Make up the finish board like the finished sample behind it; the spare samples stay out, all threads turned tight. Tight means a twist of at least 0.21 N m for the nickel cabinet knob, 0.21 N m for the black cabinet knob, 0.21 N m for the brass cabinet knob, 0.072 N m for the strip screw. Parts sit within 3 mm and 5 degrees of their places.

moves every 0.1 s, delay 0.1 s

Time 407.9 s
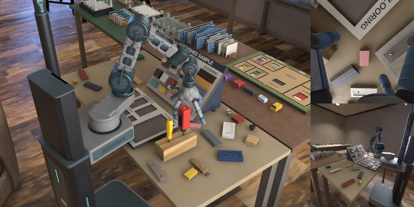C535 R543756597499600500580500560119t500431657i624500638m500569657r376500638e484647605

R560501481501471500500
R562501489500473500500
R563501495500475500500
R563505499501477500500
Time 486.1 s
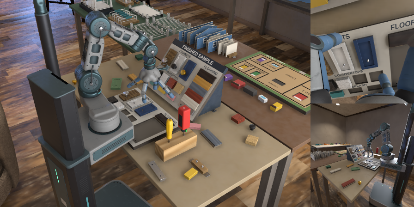C535 R497752634500600500462500408109t500438658i624500638m500566658r376500638e441647613

R551494462499481499500t500512500m500489500
R552495463500479498500t500512500m500489500
R552495463500478498500t500512500m500488500
R553496464500478498500t500506500m500487500
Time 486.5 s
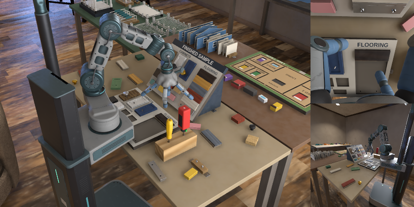C535 R519749618502600500488500401082t500452658i624500638m500553658r376500638e455649612

R555497467500477498500m500493500
R556498470500477497500t500505499i499500501m500493498r501500501e543515490
R557499472500478498500t500502500m500496500r500500499e545518489
R558500475500479498500t500505499m500492498r501500501e548520488
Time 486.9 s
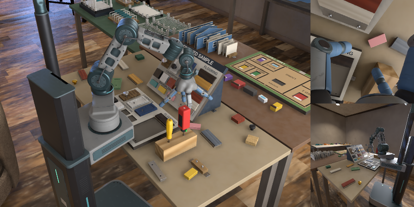C535 R542748603504600501522500402064t500459658i624500638m500542658r376500638e474654608

R560501478501481498500t500499500m500498500r499500499e550522486
R561503483501483498500t500499500i500500499
R561508492500487498500
R561514503500491498500i501500499
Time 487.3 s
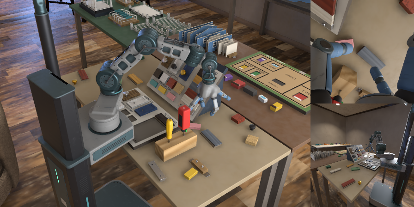C535 R568748594505600503548501413057t500462657i623500639m500538657r376500638e496664603

R558519516
R554522526501499499500
R548526534
R544528537
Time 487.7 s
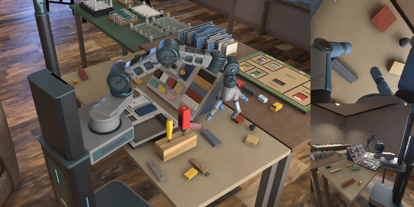C535 R592755599505600504556500417058t500461657i625500638m500538657r375500638e519677601

R535527532e531535508
R525524524
R512515514
hold
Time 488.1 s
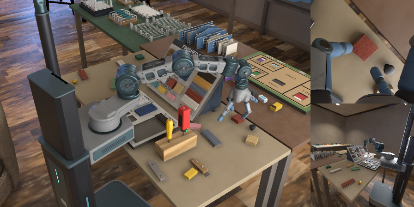C535 R608766611505600504556500417058t500461657i625500638m500538657r375500638e533691604

hold
R500499501
hold
R500501500
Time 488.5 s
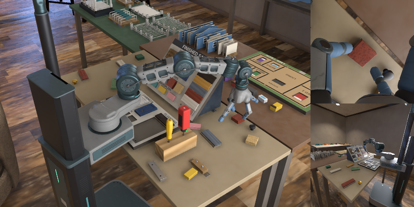C535 R608768613506600504556500417058t500461657i625500638m500538657r375500638e534692604

R500506501
R501512502500499500500
R501515501
R500514500
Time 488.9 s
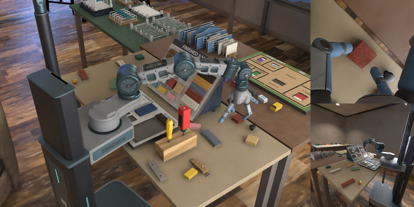C535 R609770613506600504556500417058t500461657i625500638m500538657r375500638e534693604

R500510500
R500507500
R500504500
hold
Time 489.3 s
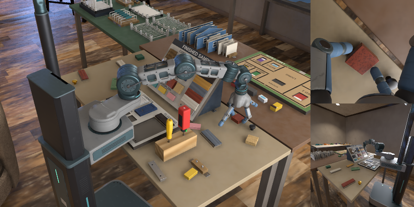C535 R609775613506600504556500417058t500461657i625500638m500538657r375500638e535695604

hold
hold
Rt500511500m500490500
Rt500503499i498500502m500496499r501500501
Rt500503500i499500500m500497500
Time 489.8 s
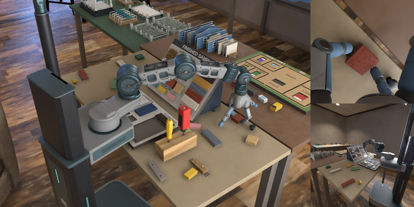C535 R609775613506600504556500417055t500463657i625500638m500537657r375500638e535695604

Rt500501500m500499500
Rt500505499i497500502m500494499r502500502
Rt500505499i496500503r505500504
Rm500494498r506500505
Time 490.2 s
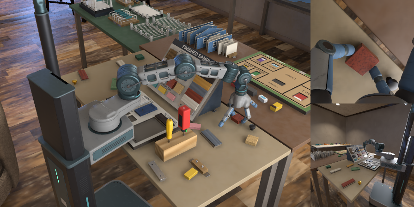C535 R609775613506600504556500417048t500467657i623500639m500534657r377500639e535695604

Rt500504499i497500503r506500505
R500498500i497500503r507500505
R500494500i496500503r507500505
R500485500i494500504r507500505
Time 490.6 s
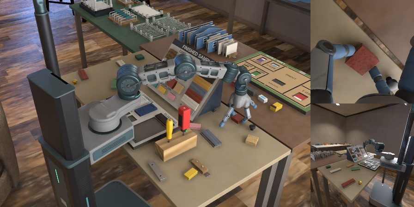C535 R609775613506600504556500417046t500468657i619500642m500533657r383500644e535695605

R500474500i494500504r507500505
R500468500
R500467500
R500475500i498500502
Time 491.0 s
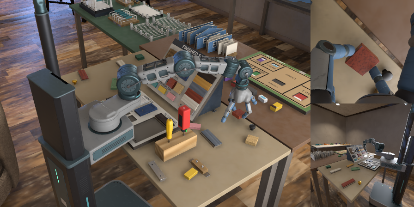C535 R609766613506600504556500417046t500468657i613500646m500533657r391500650e534690604

R500488499
Ri497500502
Ri496500503
hold
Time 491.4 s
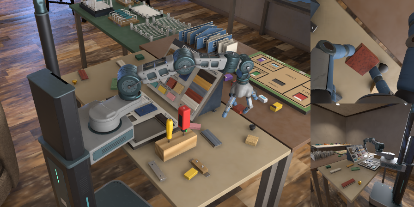C535 R609760613506600504556500417046t500468657i611500648m500533657r393500651e534688604

B496500500
B484500498
B469500496
R498497498 B456500495
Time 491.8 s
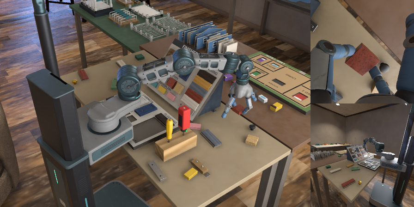C535 R607760611505600504556500417046t500468657i608500650m500533657r393500651e532688601

B450500494
B452500494
B460500495
B473500496
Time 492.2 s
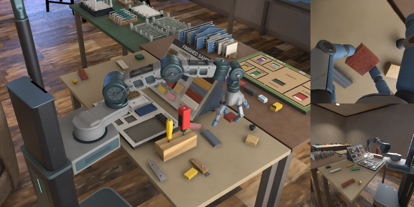C535 R593759593506600504555500416046t500468657i608500651m500533657r393500651e517688585

B488500498
hold
hold
hold
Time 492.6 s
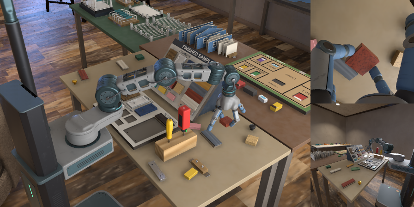C535 R588760587506600504554500416046t500468657i608500651m500533657r393500651e512688580

hold
hold
hold
R490488501
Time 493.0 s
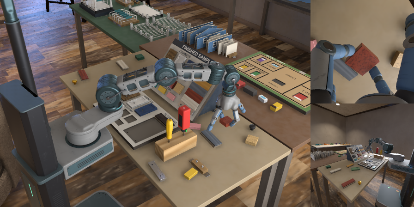C535 R588760587506600504554500416046t500468657i608500651m500533657r393500651e513688580

R479479503
R464480507
R452490509
R446496509
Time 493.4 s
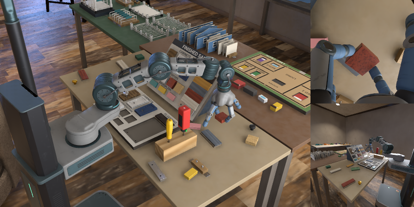C535 R580754589506600504554500416046t500468657i608500651m500533657r393500651e504680583

R444498509
R445499509
R445499508
R445499508e453482508
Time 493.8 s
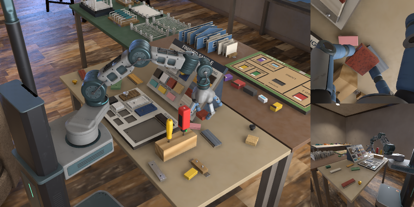C535 R556753593507600505554500416046t500468657i608500651m500533657r393500651e483668588

R445499509499498501500
R447500509499492501500
R451500508500485501500
R456499507500482501500
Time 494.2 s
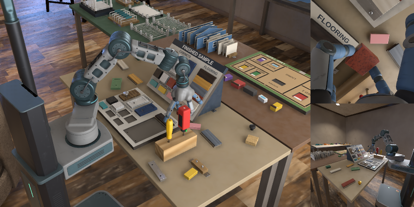C535 R533753596506600504558500419046t500468657i608500651m500533657r393500651e463659591

R460499507500481501500
R464500507500481501500
R467500506500481501500
R469499506499481501500
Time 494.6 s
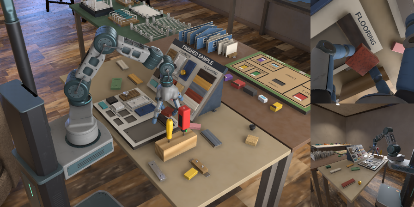C535 R515753599505600506578500438046t500468657i608500651m500533657r393500651e449654591

R470499506499481501500
R471500506500481501500
R472500506500481500500
R472499508500481500500
